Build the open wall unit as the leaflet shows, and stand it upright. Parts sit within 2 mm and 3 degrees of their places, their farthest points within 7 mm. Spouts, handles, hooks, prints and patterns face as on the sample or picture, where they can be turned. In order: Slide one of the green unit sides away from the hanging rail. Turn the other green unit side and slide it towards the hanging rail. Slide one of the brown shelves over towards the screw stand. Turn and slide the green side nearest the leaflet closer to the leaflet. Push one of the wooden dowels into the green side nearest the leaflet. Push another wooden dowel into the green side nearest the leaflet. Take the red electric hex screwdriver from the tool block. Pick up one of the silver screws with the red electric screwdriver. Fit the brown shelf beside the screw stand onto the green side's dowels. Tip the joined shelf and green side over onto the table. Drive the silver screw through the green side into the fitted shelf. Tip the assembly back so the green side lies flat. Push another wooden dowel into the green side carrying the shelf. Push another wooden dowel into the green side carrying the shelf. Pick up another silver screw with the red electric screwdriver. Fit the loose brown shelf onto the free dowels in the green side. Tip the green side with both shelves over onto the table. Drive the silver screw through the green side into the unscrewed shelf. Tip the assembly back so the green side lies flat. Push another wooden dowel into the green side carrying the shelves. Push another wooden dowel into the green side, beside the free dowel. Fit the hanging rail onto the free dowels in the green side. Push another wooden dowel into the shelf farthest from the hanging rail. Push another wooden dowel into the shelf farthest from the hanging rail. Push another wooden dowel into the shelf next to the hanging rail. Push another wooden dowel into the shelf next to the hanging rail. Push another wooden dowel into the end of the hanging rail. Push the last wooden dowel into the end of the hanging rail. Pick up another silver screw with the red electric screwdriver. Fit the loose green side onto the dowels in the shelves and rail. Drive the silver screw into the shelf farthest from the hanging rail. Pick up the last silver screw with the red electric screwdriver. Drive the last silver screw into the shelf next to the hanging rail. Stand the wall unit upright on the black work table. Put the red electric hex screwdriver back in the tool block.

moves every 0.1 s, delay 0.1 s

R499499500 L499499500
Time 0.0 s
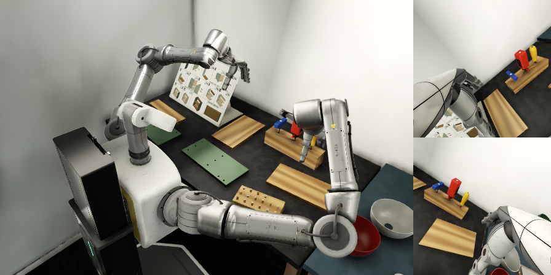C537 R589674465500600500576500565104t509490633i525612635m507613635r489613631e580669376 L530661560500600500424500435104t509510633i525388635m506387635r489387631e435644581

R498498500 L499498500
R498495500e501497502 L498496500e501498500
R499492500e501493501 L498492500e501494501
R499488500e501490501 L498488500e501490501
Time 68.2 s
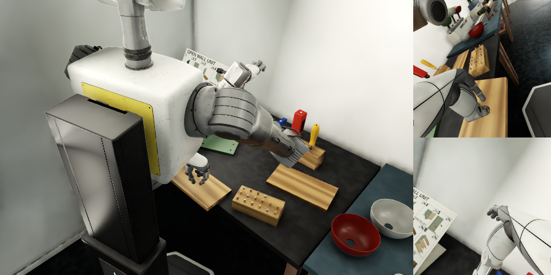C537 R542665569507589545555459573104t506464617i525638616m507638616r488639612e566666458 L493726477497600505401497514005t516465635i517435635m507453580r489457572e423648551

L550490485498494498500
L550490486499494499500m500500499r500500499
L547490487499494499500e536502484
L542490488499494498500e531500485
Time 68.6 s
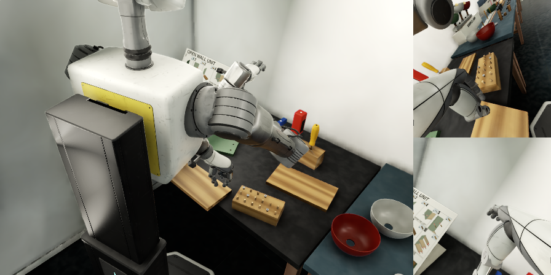C537 R542665569507589545555459573104t506464617i525638616m507638616r488639612e566666458 L515722471498600502400498505006t516465635i517434635m507453580r489456571e441651544

L532492490499495498500e522500488
L523494494499497499500
L516496496499498499500
L511497496
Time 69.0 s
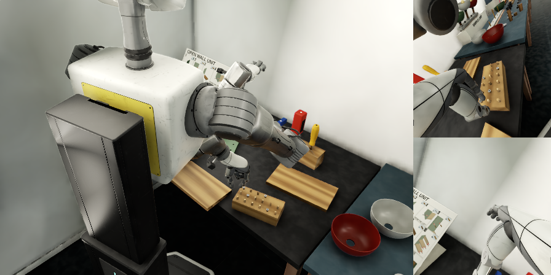C537 R542665569507589545555459573104t506464617i525638616m507638616r488639612e566666458 L529719467499600500400499498006t516465635i517434635m507453580r489456571e453651538

L507498497500499499500
L504498499500499499500
L502499499
L500499499
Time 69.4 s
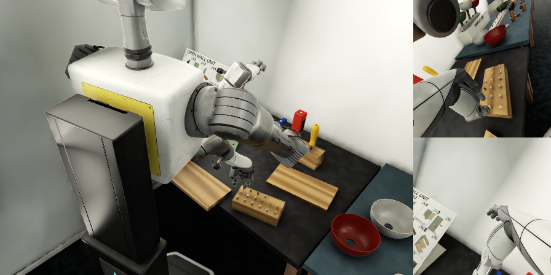C537 R542665569507589545555459573104t506464617i525638616m507638616r488639612e566666458 L532718467499600499400499497006t516465635i517434635m507453580r489456571e455651537

hold
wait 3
L498500500
L498500501
hold
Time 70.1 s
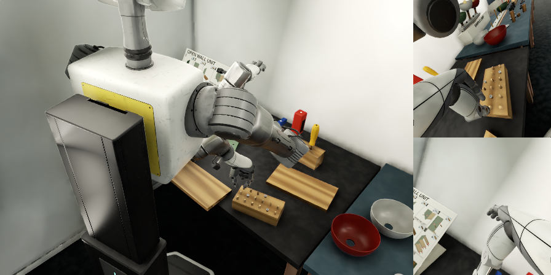C537 R542665569507589545555459573104t506464617i525638616m507638616r488639612e566666458 L532719467500600499400500497006t516465635i517434635m507453580r489456571e455651536

hold
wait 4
L500507499
L501514500501500499500
L501515500e499507496
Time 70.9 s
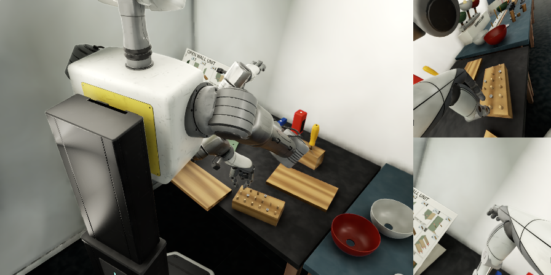C537 R542665569507589545555459573104t506464617i525638616m507638616r488639612e566666458 L532720467500600499400500497006t516465635i517434635m507453580r489456571e455652536

L499512499e499505497
L499509500e498504498
L499506500
L499504500
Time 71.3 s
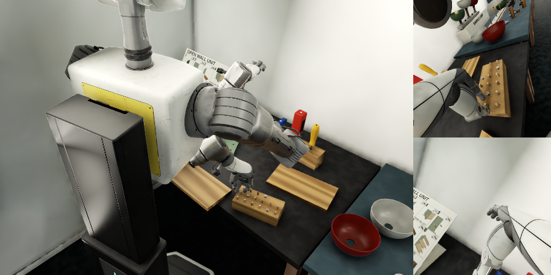C537 R542665569507589545555459573104t506464617i525638616m507638616r488639612e566666458 L532726467500600500400500497006t516465635i517434635m507453580r489456571e454655534

L499502499
L499501499
hold
Lt500499499
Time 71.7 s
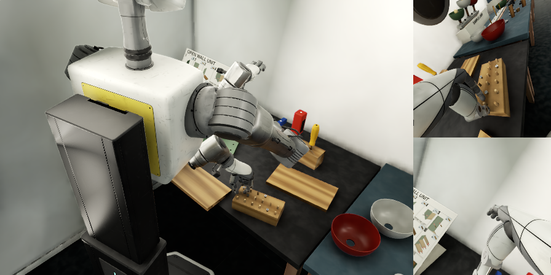C537 R542665569507589545555459573104t506464617i525638616m507638616r488639612e566666458 L532727467500600500400500497006t516465635i517434635m507453580r489456571e454656534

hold
hold
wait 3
L500499500t500498500i499501500
Lt501496501i500503501
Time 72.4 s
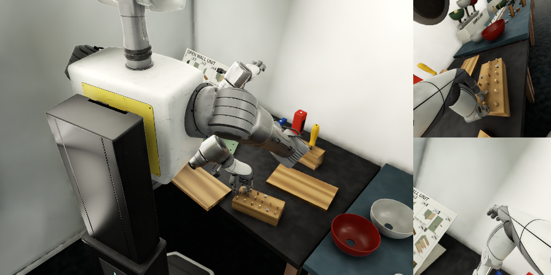C537 R542665569507589545555459573104t506464617i525638616m507638616r488639612e566666458 L532727467500600500400500497005t516464634i517434635m507453580r489456571e454656534

L500500500
L499501500i500504500
Lt501494498i501506498m500500499r500500499
L499501500500499501500t501494498i501506498m500500497r500500497
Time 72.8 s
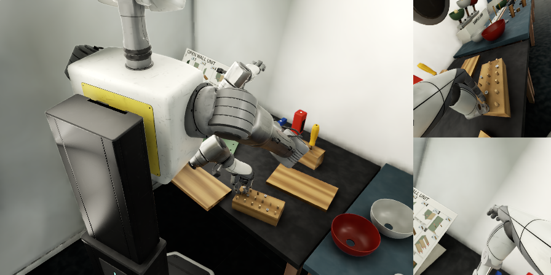C537 R542665569507589545555459573104t506464617i525638616m507638616r488639612e566666458 L533727467500600500400500497000t517461635i517439635m507453580r489456571e454656534

Lm500500496r500500497
L500500499500500500500r500500497
L499499499m500500497r500499497
L499497500
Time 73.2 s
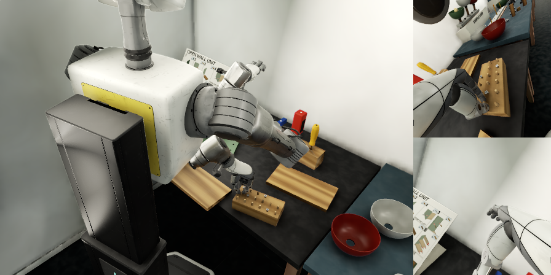C537 R542665569507589545555459573104t506464617i525638616m507638616r488639612e566666458 L533727467500600500400500496000t517460634i517439635m507453576r489456567e454656534

L499494500m500500498
L499493499
L499495499
hold
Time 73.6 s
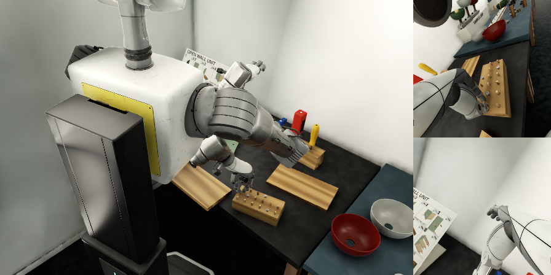C537 R542665569507589545555459573104t506464617i525638616m507638616r488639612e566666458 L533725467500600500400500496000t517460634i517439635m507453574r489455566e454655534

hold
hold
R499493499501500500500 L499491500
R499485499502500500500 L499482501e503488508
R499478499504500501500 L499477510e500482514
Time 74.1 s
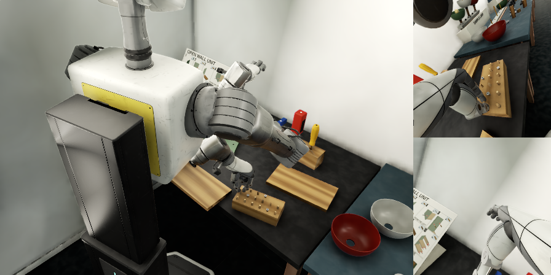C537 R542664569507589546555458572104t506464617i525638616m507638616r488639612e566666458 L533724467500600500400500496000t517460634i517439635m507453574r489455566e454654535

R499475499505500501500 L499479522e493479519
R499478499505500501500 L500489536500499499500e485481522
R498484499504500500500 L500500546500498499500e478485522
R498491500 L499505551500497500500e476486521
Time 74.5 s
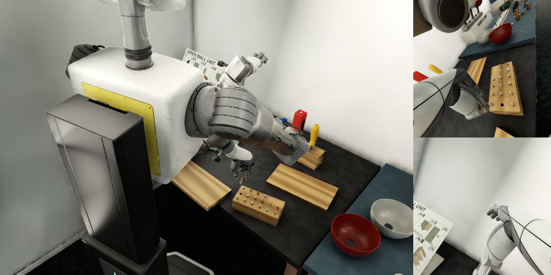C537 R542655569505586551556455570104t506464617i525638616m507638616r488639612e567664459 L533716477500600500400500496000t517460634i517439635m507453574r489455566e451646542

R499496500 L499506551500497500500e477486518
L500507551500498500500e479487516
L500506550500498500500e481487514
L500506550500497500500e483488512
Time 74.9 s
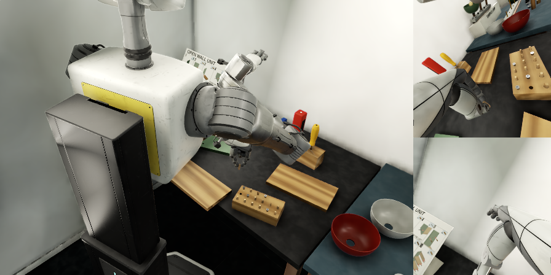C537 R542653570506585553556453569104t506464617i525638616m507638616r488639612e567664459 L533719499500600500400500492000t517460634i517439635m507453574r489455566e442640550

L500506551e485489510
L500506551500498500500e487490508
L500506551500497500500e490490507
L500506550501497499500e493490506
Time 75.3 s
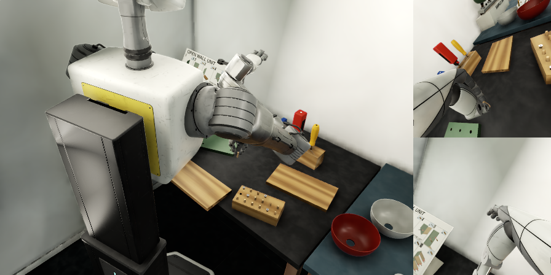C537 R542653570506585553556453569104t506464617i525638616m507638616r488639612e567664459 L533722525500600499401500488000t517460634i517439635m507453574r489455566e434634555

L500506550501498499500e496491505
L500506550500498500500
L500505549500497500500
L501504543
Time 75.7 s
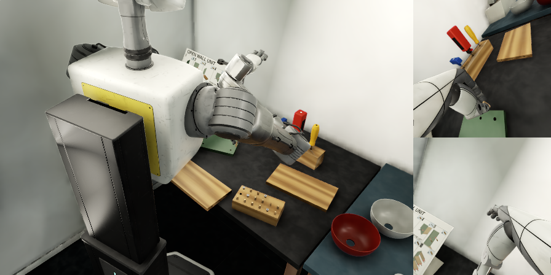C537 R542653570506585553556453569104t506464617i525638616m507638616r488639612e567664459 L532725544500600499401500485000t517460634i517439635m507453574r489455566e432631557

L500504535501498500500
L500502526
L500501518
L500500512501499499500
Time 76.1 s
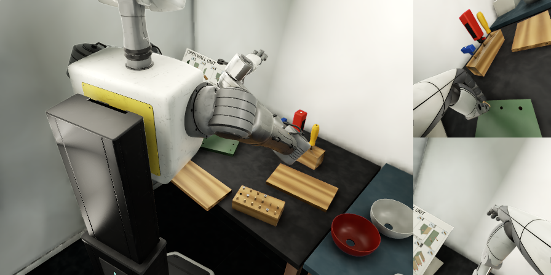C537 R542653570506585553556453569104t506464617i525638616m507638616r488639612e567664459 L533727561500600500402500482000t517460634i517439635m507453574r489455566e434628558

L499500508
L499500504
hold
hold
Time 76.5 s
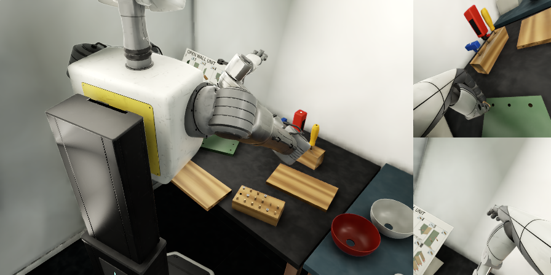C537 R542653570506585553556453569104t506464617i525638616m507638616r488639612e567664459 L533728565501600500402501482000t517460634i517439635m507453574r489455566e434628557

hold
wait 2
R499499499 L499499498
hold
hold
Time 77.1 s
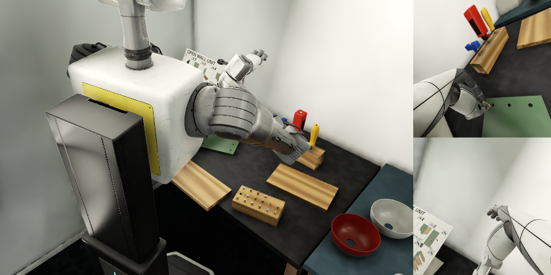C537 R542653570506585553556453569104t506464617i525638616m507638616r488639612e567664459 L533728565501600500402501482000t517460634i517439635m507453574r489455566e434629557

R499499499
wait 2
L501501498500500498500
L501503498500500496500
L501504498500500496500
L500503499500500497500
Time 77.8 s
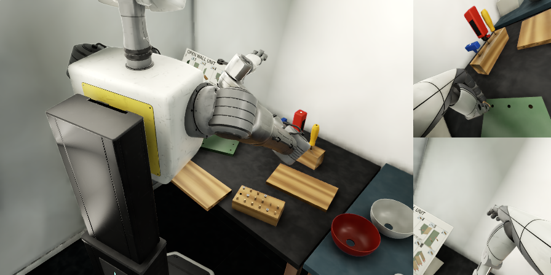C537 R542653570506585553556453569104t506464617i525638616m507638616r488639612e567664460 L533729565503600500402503482000t517460634i517439635m507453574r489455566e432632557

L499501499500500498500
hold
hold
hold
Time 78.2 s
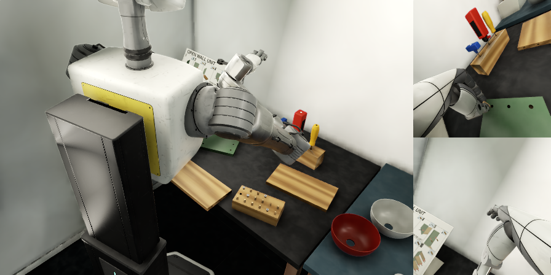C537 R542653570506585553556453569104t506464617i525638616m507638616r488639612e567664460 L534730565506600500402506482000t517460634i517439635m507453574r489455566e430635556

L500500496
L499500494501500500500
L499500495
L500501497
L501502499
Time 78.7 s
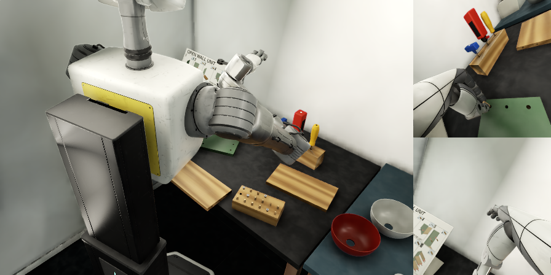C537 R542653570506585553556453569104t506464617i525638616m507638616r488639612e567664460 L533730563506600501402506481000t517460634i517439635m507453574r489455566e430636556

L501502500
L500503500
L500504499
hold
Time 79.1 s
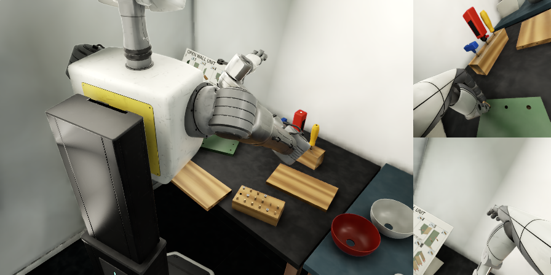C537 R542653570506585553556453569104t506464617i525638616m507638616r488639612e567664460 L534731564506600501402506482000t517460634i517439635m507453574r489455566e430637555

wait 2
Lt500496499i500502499
Lt500499500i500501500
Lt500501500i500499500
hold
Lt500501500i500499500
Lt500501500i500498500
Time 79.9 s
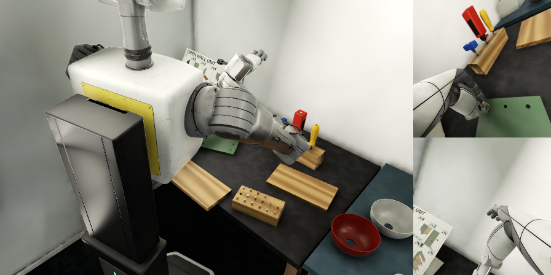C537 R542653570506585553556453569104t506464617i525638616m507638616r488639612e567664460 L534732563506600501402506482000t517462635i517439635m507453574r489455566e431638555

Lt500503500i500497500
L499499499
Li499498500m500500502r500500502
Lt500501500r500501504
L499498499i499498501m500500502r500501504
